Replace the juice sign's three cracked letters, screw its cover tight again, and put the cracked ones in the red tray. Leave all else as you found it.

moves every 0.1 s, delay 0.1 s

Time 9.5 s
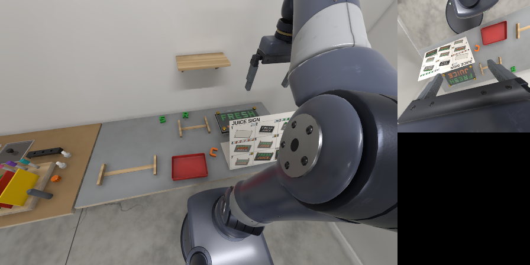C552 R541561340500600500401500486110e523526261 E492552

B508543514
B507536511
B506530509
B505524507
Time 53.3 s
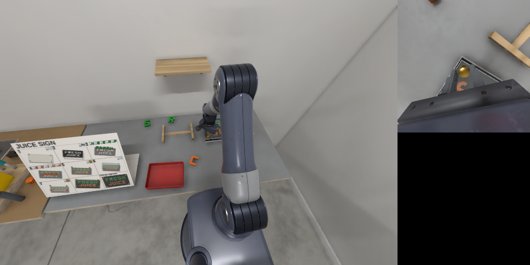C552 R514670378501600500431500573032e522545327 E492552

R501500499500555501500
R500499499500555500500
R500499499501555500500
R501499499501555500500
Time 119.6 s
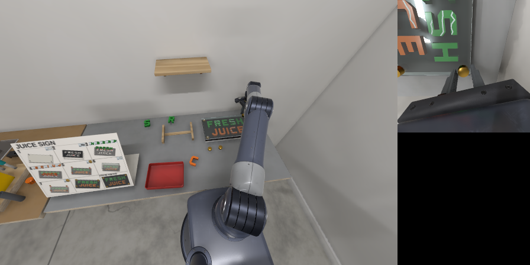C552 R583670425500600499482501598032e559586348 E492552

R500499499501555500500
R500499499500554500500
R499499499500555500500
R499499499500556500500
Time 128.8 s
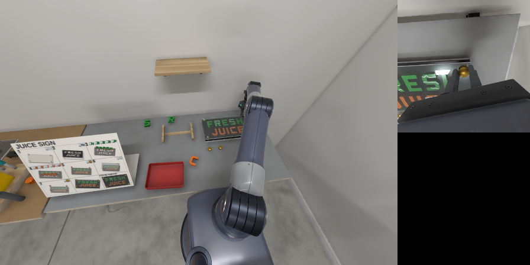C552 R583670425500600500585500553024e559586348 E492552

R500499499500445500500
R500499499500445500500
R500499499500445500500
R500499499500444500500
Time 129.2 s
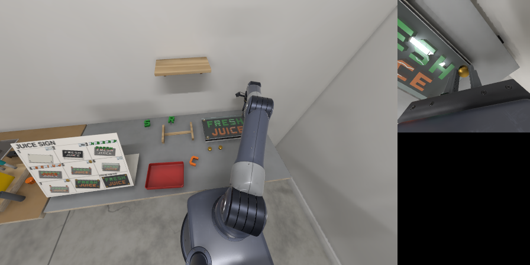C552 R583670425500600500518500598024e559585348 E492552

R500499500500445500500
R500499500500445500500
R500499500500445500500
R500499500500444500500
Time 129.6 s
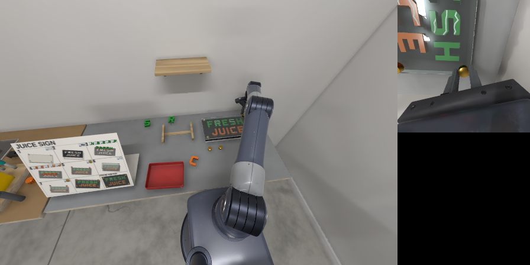C552 R583670425499600500439500579024e559586348 E492552

R500499500500445500500
R500499500500445500500
R500499500500445500500
R500499500501445500500
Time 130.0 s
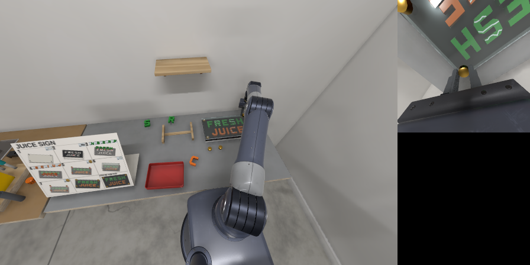C552 R583670425499600499400499507024e559586349 E492552

R499499500501445500500
R499499500500444500500
R499499500500444500500
R499499500501445500500
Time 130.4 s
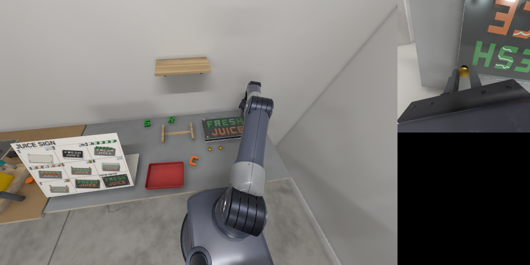C552 R583670425500600499428499431024e559586348 E492552

R499499500501445500500
R499499500500445500500
R499499500500444500500
R499499500500445500500
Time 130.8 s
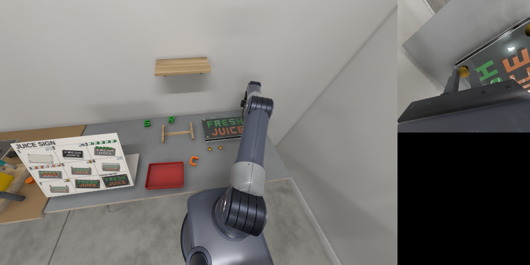C552 R583670425500600500503500400024e559586348 E492552

R499499500500444500500
R499499499500444500500
R499499499500449500515
R499499499500468500508
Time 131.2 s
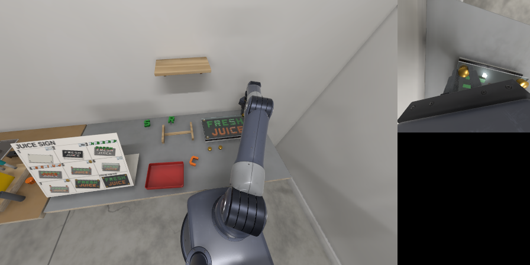C552 R583670425500600500576500435024e559586348 E492552

hold
hold
R500499499500504500500
R500499499500523500500
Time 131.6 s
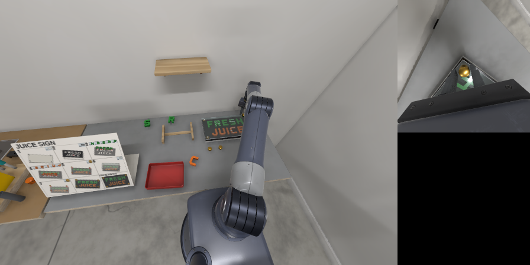C552 R583670425500600500586500450032e559586348 E492552

R500500499500544500500
R500500499500553500500
R500499499500555500500
R500499499501556500500
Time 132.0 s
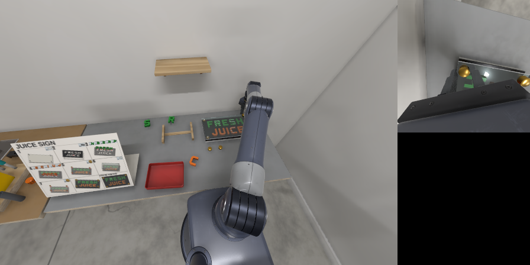C552 R583670425500600500539500408032e559586348 E492552

R500499499501555500500
R500499499500555500500
R500499499500555500500
R500499499500555500500
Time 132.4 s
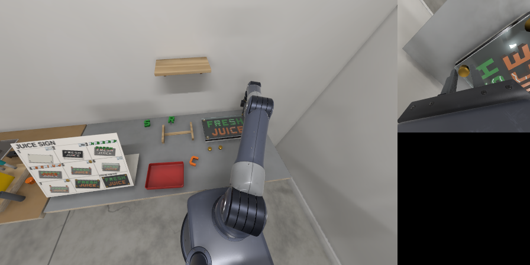C552 R583670425500600500457500410032e559586348 E492552

R500499499500555500500
R500499499500555500500
R499499499500554500500
R499499499500555500500
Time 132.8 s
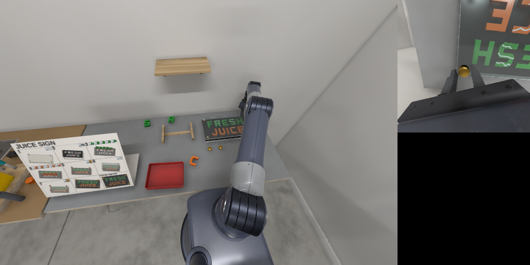C552 R583670425500600500404500471032e559586348 E492552

R500499499501556500500
R500499499501555500500
R500499499500555500500
R500500499500556500500
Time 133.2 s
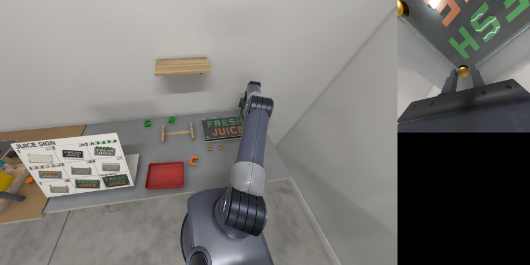C552 R583670425500600500414500552032e559586348 E492552

R500499499500556500500
R500498499501554500500
R500499499501555500500
R500499499500555500500
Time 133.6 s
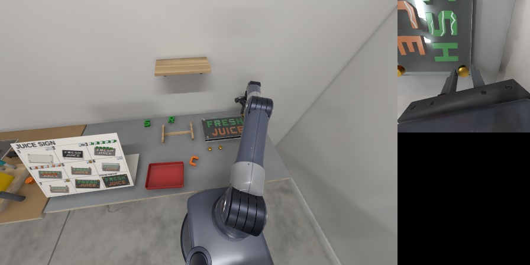C552 R583670425500600500481500598032e559586348 E492552

R500500499500556500500
R499500499501555500500
R499499499501554500500
R500498499500554500500
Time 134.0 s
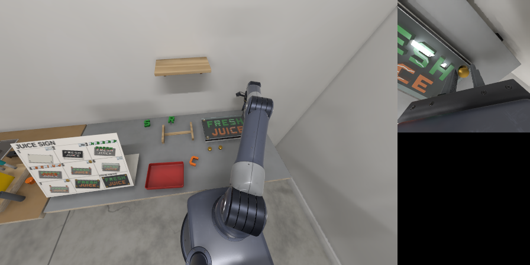C552 R583670425500600500561500579032e559585348 E492552

R500499499500555500500
R500499499500555500500
R500499499500551500500
R500499499500532500500
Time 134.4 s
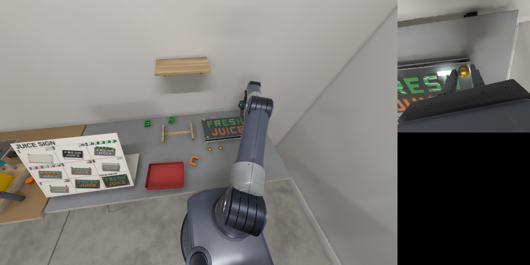C552 R583670425500600500600500509032e559586348 E492552

hold
hold
R500499499501500500486
hold
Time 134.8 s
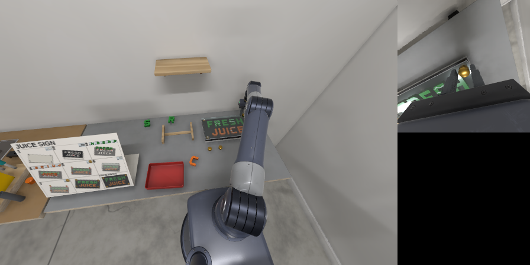C552 R583670425500600500600500490032e559586348 E492552

R500499499500500500500
hold
hold
hold
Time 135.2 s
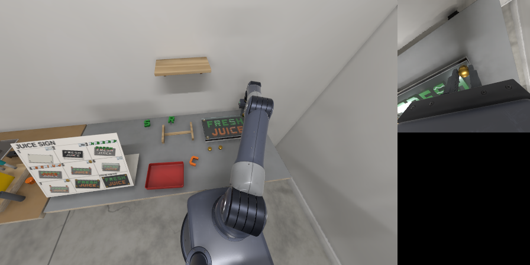C552 R583670425500600500599500490025e559586348 E492552

R499499499500477500490
R499499499500454500500
R500499499500446500500
R500499499500446500500
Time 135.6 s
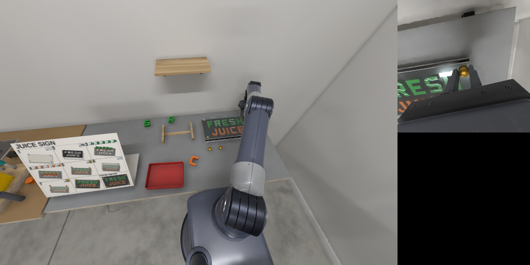C552 R583670425500600500590500543025e559586348 E492552

R500499499500446500500
R500499499500446500500
R500499499500445500500
R500499499500445500500
